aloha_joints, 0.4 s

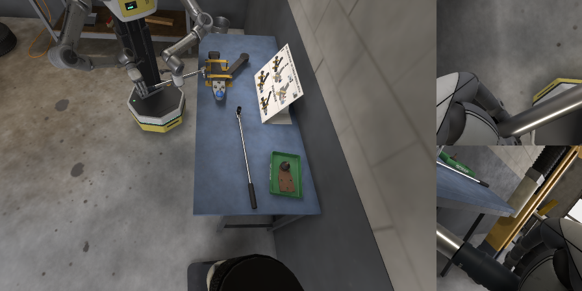R joints 50 56 -118 129 -26 -98 133, 459 -228 27, 41 -5 -91, 89 -20 41, 30, tips 15 26 134, 24 73 135, 6 72 136, -11 72 131. L joints 62 17 -72 86 81 -100 76, 478 -30 37, -83 15 -54, -55 -7 83, 0, tips 18 -46 131, 22 -59 135, 6 -54 133, -11 -60 132. Torso joints 786. Base. Camera 1444 -520 1025, -35 36 -87, 63 77 7
[1.084, 0.291, -1.264, 1.502, 1.407, -1.741, 1.333, 0.00, 0.018, -0.046, 0.131, 0.022, -0.059, 0.135, 0.006, -0.054, 0.133, -0.011, -0.060, 0.132, 0.865, 0.973, -2.060, 2.247, -0.460, -1.704, 2.322, 0.29, 0.015, 0.026, 0.134, 0.024, 0.073, 0.135, 0.006, 0.072, 0.136, -0.011, 0.072, 0.131, 0.786, 0.000, 0.000, 0.000]

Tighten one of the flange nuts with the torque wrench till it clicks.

[1.086, 0.293, -1.263, 1.510, 1.405, -1.744, 1.341, 0.00, 0.021, -0.071, 0.118, 0.021, -0.038, 0.126, 0.006, -0.050, 0.131, -0.011, -0.055, 0.130, 0.858, 0.968, -2.057, 2.244, -0.459, -1.706, 2.327, 0.23, 0.015, 0.025, 0.134, 0.024, 0.067, 0.135, 0.006, 0.064, 0.136, -0.011, 0.064, 0.131, 0.786, 0.000, 0.000, 0.000]
